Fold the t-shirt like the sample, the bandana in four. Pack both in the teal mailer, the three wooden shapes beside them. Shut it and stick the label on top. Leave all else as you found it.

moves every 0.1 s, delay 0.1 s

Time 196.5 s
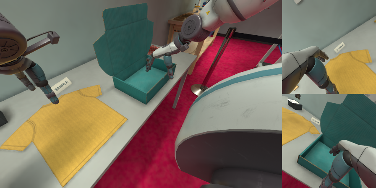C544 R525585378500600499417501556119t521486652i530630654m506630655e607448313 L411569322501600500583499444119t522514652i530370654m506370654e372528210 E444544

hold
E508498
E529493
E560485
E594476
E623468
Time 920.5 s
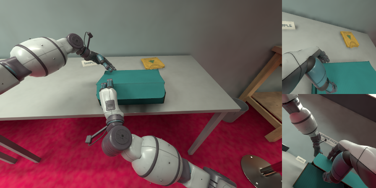C542 R460591351481546587490411545054t522519653i530595655m506594654e574643267 L451594413573561469505449414091t521497653i530388654m506382654e375552298 E495542

R499504509 Lm499510500
R500504509m499502502 Lm499512500
R500501500500500500500t500505499 L500501501500500500500m499514500
R500502499499500500500t500504500i500498500m500502502 L500501500m499516500
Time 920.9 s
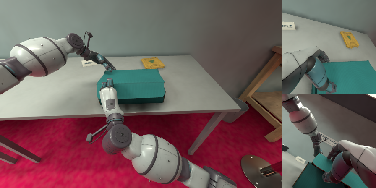C542 R460591352482546587490411545055t521519654i530595655m506593653e575643268 L451594414573561469505450413093t521497653i530387654m506380654e375552298 E495542

Rt501506499i500495499m500499500 Lm499515500
Rt501507499i500495499 Lm500513500
Rm500498500 Lm500514500
Ri500497500m500497500 Lm500514500
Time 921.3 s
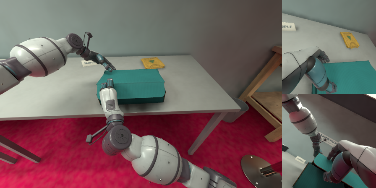C542 R460591351482546587490411545049t521522653i530590654m506594654e574643267 L450594414573562470505451413090t521497653i530387654m505385654e375552298 E495542

Ri500498500 Lm500514500
Rt500503500i500500501 Lm500515500
Rt500501500i500502500m500498500
Lm500515499
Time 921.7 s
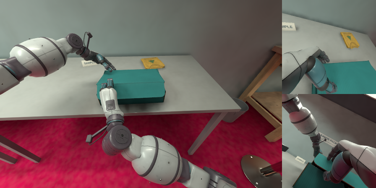C542 R460591351482546587490411545048t521523653i530589654m505594654e574643267 L450595414573562470505451413090t521497653i530387654m505386655e375552298 E495542

R499501502t500501500i500502500m500499501
R499499499t500501500i500502500m500500501 L502499498498500500500
R500495497500501501500t500500501i500504500m500502501 Lm501514499
R499490498t500499500i500504500 L502498499497500499500
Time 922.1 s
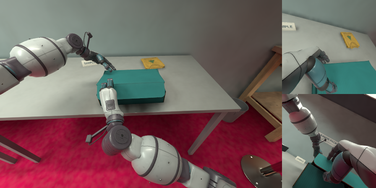C542 R460591350482546587490411545050t521521653i530591654m505593653e574643267 L450595414573561469506450414088t521497653i530387654m505389655e375552298 E495542

R499485500499502502500
R498482501498502504500m501502501 L501498500498500500500m501508499
R498483499499503505500t500501500m501501501 L500500500498500500500m500502499
R498487495499505507500 L500499500498500500500m500499500
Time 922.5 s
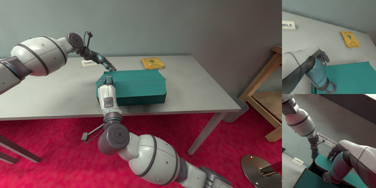C542 R460584350483546587495411546054t521520653i530594654m506595654e568643268 L451594414573560468505448415084t521497653i530387654m506398654e377551299 E495542

R499492491499506509500 L500499500498500500500m500496500
R498495487499506510500m500499500 Lm500495500
R498497486499507510500t500501500i500499500m500498500 L500500500m500493500
R497499486499507510500t500503500i500498500 Lm500493501
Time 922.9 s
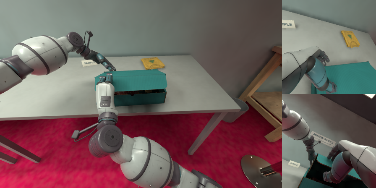C542 R460581346484545588510412547053t521521653i530594654m506596655e558647262 L451594414573559466505446416086t522496653i530387654m506394654e377551299 E495542

R497501486499507509500t501506500i500496500
R498502486499507509500t500506500m500498500
R498503486499507510500t500499500i500501500m499499500
R497507488499507509500
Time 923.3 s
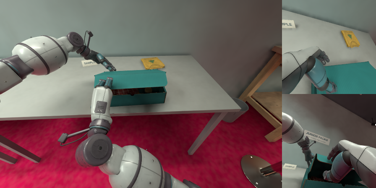C542 R459581340486544589527416546045t522527653i530591654m506594655e549650254 L451594414573559466505446416089t522496653i530387654m506388655e377551299 E495542

R496509490499506508500
R497510493499504506500t500498500e490503490
R498508497499503504500e496501495
R499505499e498500498
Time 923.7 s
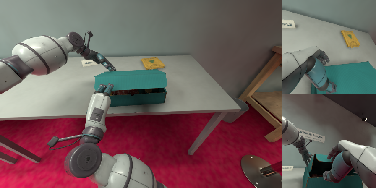C542 R458584337488544589538419545050t521523653i530593654m505594655e544651249 L451594414573559466505446416089t522496653i530387654m506388655e377551299 E495542

Re499500498
Rm501500499
hold
hold
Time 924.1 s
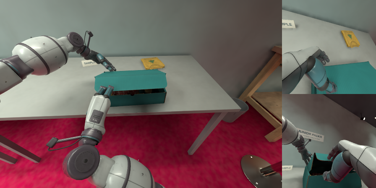C542 R457586336488544589540420545050t521523653i530594654m506593654e544652249 L451594414573559466505446416089t522496653i530387654m506388655e377551299 E495542

R500502501 L500500499
R500504502 L500500498
R500506503 L500500497
R500506504
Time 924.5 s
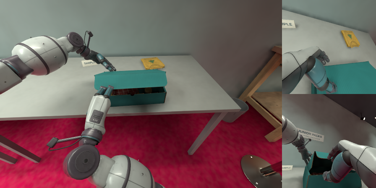C542 R457586337488544589540420545050t521523653i530594654m506594654e544652249 L451594413573560466505446416089t522496653i530387654m506388655e377551299 E495542

R500505504 L501500498
R500504505i500499501m499500501
R500504505
R500504505
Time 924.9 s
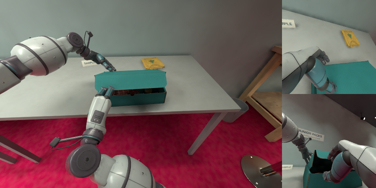C542 R457588338489544589540420545050t521523653i530594654m506594654e545652249 L451594412573560466505446416089t522496653i530387654m506388655e376551299 E495542

R500505505
R500505505
R499505505
R499505505i500500499
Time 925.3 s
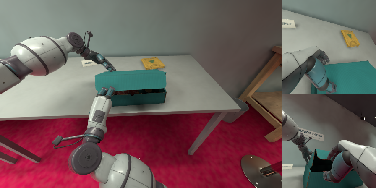C542 R457590340489544589540420545050t521523653i530593655m505593655e546652249 L451594412573560466505446416089t522496653i530387654m506388655e376551299 E495542

R500505505
R500505505m501500500
R500504505
R499504505 Lm499500499
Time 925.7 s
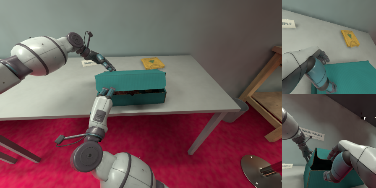C542 R457592342489544589540420544050t521523653i530593654m506593654e546652249 L451594412573560466505446416089t522496653i530387654m506387655e376551299 E495542

R499504505m500501500
R499505505i500501500
R500504506
R500504506
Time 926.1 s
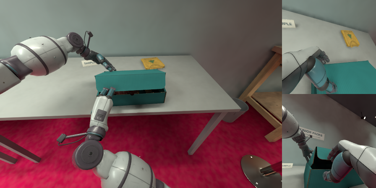C542 R457593343489544589540420544050t521523653i530593654m506593654e547652249 L451594412573560466505446416089t522496653i530387654m506386654e376551299 E495542

R499503506
R499504506i500501501 Lm500502501
R499503506
R500503506
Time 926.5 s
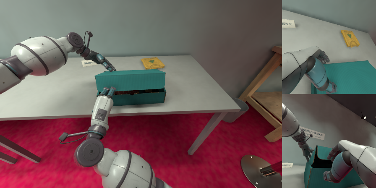C542 R457595346489544589540420544050t521523653i530593655m506594654e547651250 L451594413573560466505446416090t522497653i530387654m506386654e376551299 E495542

R500503507 Lm500503500
R500503507e502498506
R500503507
R500502507
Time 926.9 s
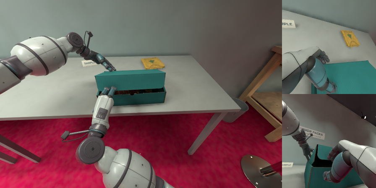C542 R457596348489544589540420544050t521523653i530593655m506594654e548651252 L451594413573560467505446416090t522497653i530387654m506386654e376551299 E495542

R500502508 Lm499503500
R499502507
R499502506 Lm499504500
R500501505i500502500
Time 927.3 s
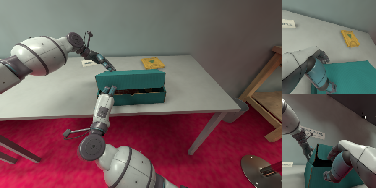C542 R456597350489544589540420544050t521523653i530593655m506594654e547651253 L451594413573560467505446416089t522497653i530387654m506386654e376551299 E495542

Lm500504500
hold
R500501502i500503500
hold
L500501499500500500500
R500503501i500503500 L500501499501500500500m500505500
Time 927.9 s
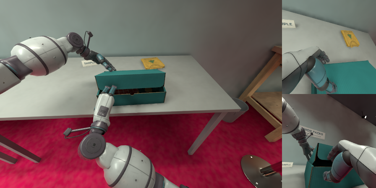C542 R456597351488544589540420544050t521523653i530593654m506594654e548650253 L451594413573560467505446416089t522497653i530387654m506387654e376551298 E495542

R500505501 L500501499502500500500m500503500
R500506501 L500502498503500500500
R500506501 L500502498503500500500
R500505501i499503501 L501502498503500501500
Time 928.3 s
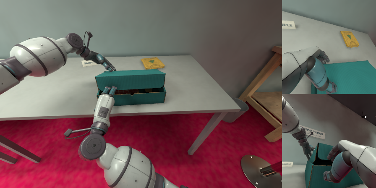C542 R456599351488544589540420544050t521523653i530593654m506594654e548651252 L451594412573561469505449414089t522496653i530387654m506387654e374552297 E495542

R500504502 L501503498504500501500i500501500m500502500
Ri500503501 L501503498504500500500t498499500m500503500
R500502502 L501504497504500500500
L501504497504500501500
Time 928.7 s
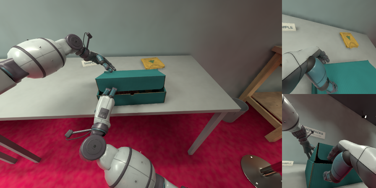C542 R456600351488544589540420545050t521523653i529592654m506594654e548651252 L451594412573562471505454412089t523496653i530388654m506387654e372553295 E495542

Ri501505501 L501505497504500501500i500502500m500501500
L501505498504500501500t498495500i500504500m500502500
R501499501i501506501 L501505498t498493500i500505500m500503500
L501505498503500500500t498494500
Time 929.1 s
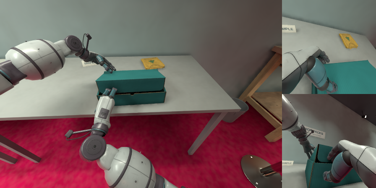C542 R456600351488544589540420545050t521523653i530592655m506594654e549651252 L451595412572564474505458410087t524496653i530391654m506387655e371553294 E495542

hold
Ri500506501 Lt497496500
Lt497497500i500499500
Ri500507500 Lt497498500
Li500498500m499502500
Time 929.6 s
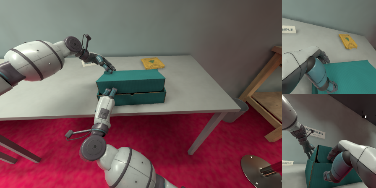C542 R456600351488544589540420545050t521523653i530593655m506594654e549651252 L451595411572564475505459409085t525495653i530392654m506387655e370554293 E495542

L502505499502499501500
L502505499503499501500t497499500i500498500
L501506498504500501500i500498500m500502500
Ri501506501 L501506498504500501500t497500500i500498500
R500499501 L501506498504500501500t496499500m500503500
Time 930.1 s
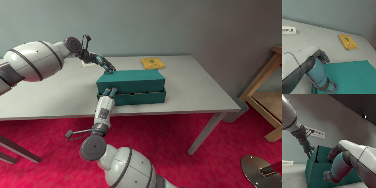C542 R456600351488544589540420545050t521523653i529593654m506594654e549651252 L451595411572565477505462408087t525496653i530390654m506387655e369554292 E495542

Ri501507501 L502506498504499501500t495499500
L502507498504499501500t494499500m500503500
L502507498504500501500t493498500
R500500501 L502507498504500501500t492498500m500503500
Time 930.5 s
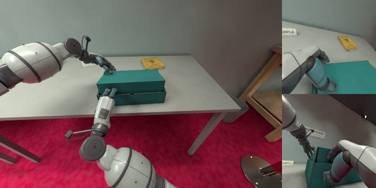C542 R456600351489544589540420545050t521523653i530593655m506594654e549651252 L451595411572566480506465406087t525496653i530389654m506388655e368555291 E495542

R501500499
R501499498 Lt491498499m500504499
R501498497 L501506499502500501500t491498499
R501497497 L501506499t495499500i500501500m500501500
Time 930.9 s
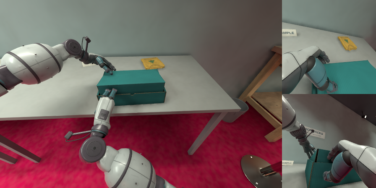C542 R456600349489544589540420545050t521523653i530594655m506594654e549651251 L451596411572567481506467406086t524495653i530389654m506388654e367555290 E495542

R500497496 Lt497495500i500503500m500501500
R500498495i500502500 L500505499502500500500t498495500i500504500
R500499495i500498500 L500504499502500500500t499495500m500502500
R501499495i500495499
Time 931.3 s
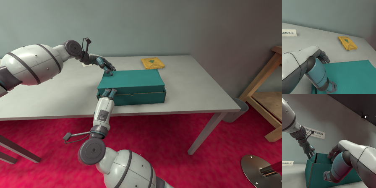C542 R457599347488544589540420545053t521523653i530599655m506594654e549652249 L451597411572567482506468405084t523495653i530392654m506388654e367556290 E495542

R501498495i499495499e502500501 Lm500503500
R500498494 Lt498497500e498497499
R500499495i500498500 Lt498498500m500502500
hold
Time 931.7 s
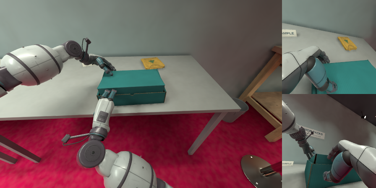C542 R457598345488544589540420545051t521523653i530594654m506594654e549652249 L451596411572568482506469405083t523494653i530393654m506389654e366554290 E495542

R500500500
Li500499500
hold
L500504500
L500505500t498499500
L500506500
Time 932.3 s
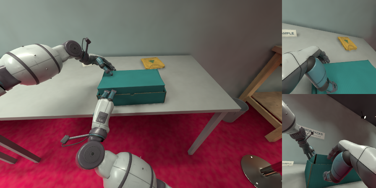C542 R457598345489544589540420545050t521523653i530593654m506594654e549652249 L451596411572567482506469405084t523495653i530392654m506389654e366555290 E495542

L500507500
L500507500
L500507500
L500507501
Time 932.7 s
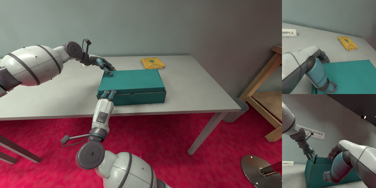C542 R457598345489544589540420545050t521523653i530593654m506594654e549652249 L451598411572568482506469405085t523496653i530392654m506389654e366555290 E495542

L500507501
L500506501
L500506500
L500506500
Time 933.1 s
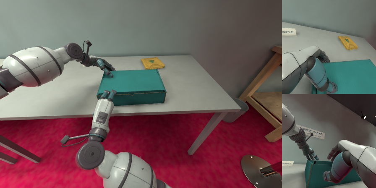C542 R457598345489544589540420545050t521523653i530593654m506594654e549652249 L451600411572568482506469405086t523497653i530392654m506389654e367556290 E495542

L500506500
L500506501
L500506501
L500506500
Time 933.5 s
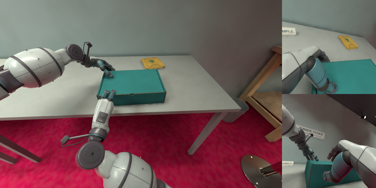C542 R457598345489544589540420545050t521523653i530593654m506594654e549652249 L451601411572568482506469405086t523497653i530392654m506389654e367557290 E495542

L500506500
L500506500
L500506500
hold
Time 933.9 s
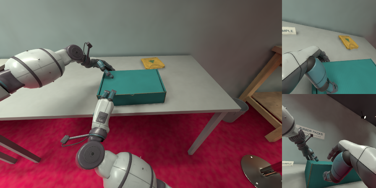C542 R457598345489544589540420545050t521523653i530593654m506594654e549652249 L451602411572567482506469405086t524497653i530392654m506389654e367557290 E495542

hold
R502498498501498498500 L500495502
R504494496502496497500 L500484504502500501500i500499500
R507491495502493496500 L498468504503499502500t498498500i500498500e497483500
R508489493503492496500 L495458502504499503500t500497500i500501500m500502500e494477498
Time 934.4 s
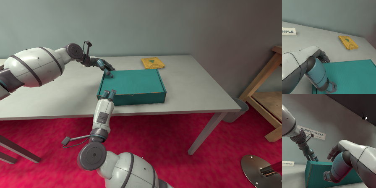C542 R458597343486543589536418545050t521523653i530593654m506594654e554651250 L451598412571568483506469405083t522494653i530392654m506390654e367554290 E495542

R511488492504491495500 L490455501506499504500t500497500i500503500m500501500e491477495
R512488493504490494500 L486461500507498505500t500492500i500506500m500502500e489481492
R513487496504490494500 L481468500510497506500t500497500i500502500m500503500e485482487
R514488497504490494500 L477474500512497508500t500497500i500502500m500502500
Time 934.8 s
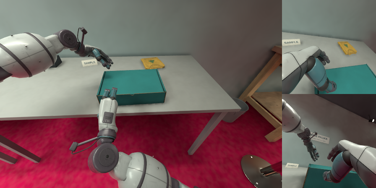C542 R462592341478540589523414545050t521523653i530593654m506594654e568649254 L446581413567573491510479403076t522489653i530395654m506392654e362546287 E495542

R515489498504490495500 L471479499513497509500t500489500i500508500m500505500
R516489499504490495500 L467481498513497509500t500497500i500504500m500502500
R518489501505490496500 L464483498513497509500t500497500i500504500m499505500
R519490502505490496500 L463486498513497509500t499500500i500502500m499505500
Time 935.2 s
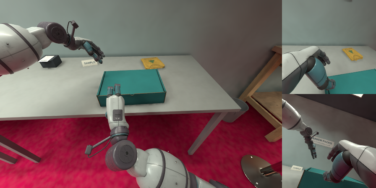C542 R467588340470537588512410542050t521523653i530593654m506594654e581646257 L435573413559581506515496401064t522482653i530401654m506396654e357542281 E495542

R521490503505490497500 L463490497512497508500t500498500i500503500e482495476
R523490504505490497500 L463493496512497508500t500496500i500504500m500505500e483497476
R525490504506490497500 L464496496513497509500t500496500i500503500m500505500e483499474
R526491504506490496500 L467498495513497509500t500496500i500504500m500505500
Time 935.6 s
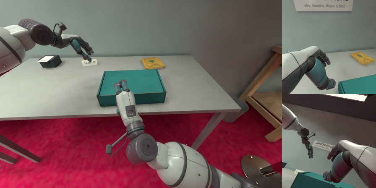C542 R476583341458532585500407536050t521523653i530593654m506594654e606634261 L417568413546585526519519404058t522481653i529404655m505401654e347541268 E495542

R527491504505490496500 L470502495513497509500t500501500i500501500m500501500
R528491505505490496500 L471504495513497509500t500494500i500505500m500502500
R528491505505490497500 L471507495513497509500t499500500i500501500
R529491505505490497500 L470507495513497508500t500496500i500504500m500505500
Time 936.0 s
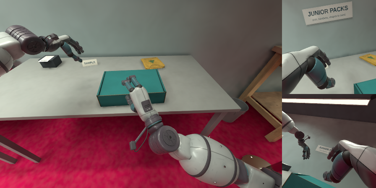C542 R487579343448528581491404528050t521523653i530593654m506594654e627620260 L404569412533584543519539410051t521478653i529407655m505405654e342544258 E495542

R529491505504490497500 L471509495513497508500t500497500
R529492505503491497500 L471511495513497509500t501495500i500503500m500501500
R529492506502493499500 L470512495513496509500t501486498i500509499m500503500e493516480
R529493507501494500500 L469513495513496509500t500499500i500502500e494520479
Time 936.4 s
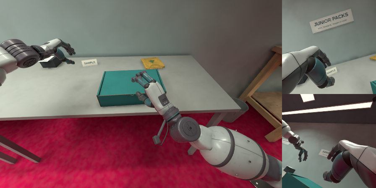C542 R499575345439527574483404521050t521523653i530593654m506594654e642608254 L391572410520578559517557420044t522473653i529411654m505409654e338550250 E495542

R530493507500494500500 L468513495513497509500t499499500i500502500m500505500e496525480
R531492508500494500500 L467514496513497508500t499500500i500501500m500501500e498528482
R530493508500494500500 L467515497513497508500t501490498i500507499m500502499e499527483
R527494508500495500500e494521472 L469516497512497507500t500499500i500501500m500502500
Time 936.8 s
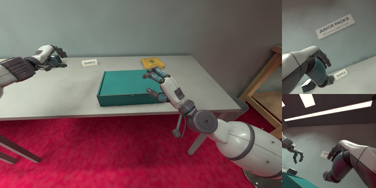C542 R511572347432526569482403519050t521523653i530593654m506594654e648605245 L377577409509567573512573432035t521469653i529415654m506412654e337560242 E495542

R525496508500497500500e493519477 L472515497510497506500m500501500
R521497507500498501500e508493491 L476514498508497505500t500497500i500502500m500503500e503525491
R518497506500497501500e524464504 L480512499507498504500t500501501i500500501m500501501
R516497505500497500500e528452509 L482512499506498504500t500498500i500501500m500501500
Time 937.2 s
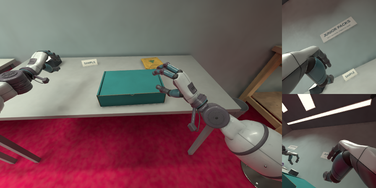C542 R520570350429526565481404518050t521523653i530593654m506594654e648607239 L367581408501558581508581442032t521467653i529416654m506414654e338568238 E495542

R516497505500497500500e524456507 L483513498506498504500t499503501
R515497505500498500500e520460505 L482512498506498504500t500501500m500502500
R513497504500498500500e515467504 L483511499505499503500
R508498502e508481502 L490506500503499502500
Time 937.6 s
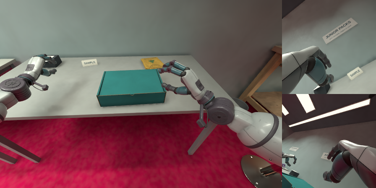C542 R527569352426526562480403517050t521523653i530593654m506594654e660585242 L359586407496551586503586449030t521467653i529417654m506416654e341581235 E495542

Re502495500
hold
hold
hold
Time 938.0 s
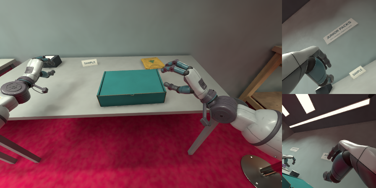C542 R528568352426526562480403516050t521523653i530593654m506594654e661584242 L357587407495549587503587451029t521467653i529417654m506417654e342583235 E495542

B502503500
B506508500
L499501500 B510514500
B513520500
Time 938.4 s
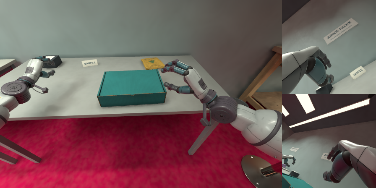C542 R528568352426526562480403516050t521523653i530593654m506594654e660584243 L357587407495549587503587451030t521467653i529417654m506417654e341583235 E495542

B516524500
B519528500
B521531499
B523534499
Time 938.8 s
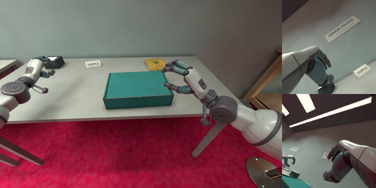C542 R528568352426526562480403516050t521523653i530593654m506594654e659584243 L357587407495549587503587451030t521467653i529417654m506417654e340583236 E495542

B525536499
B526538500
B527539500
B526539500
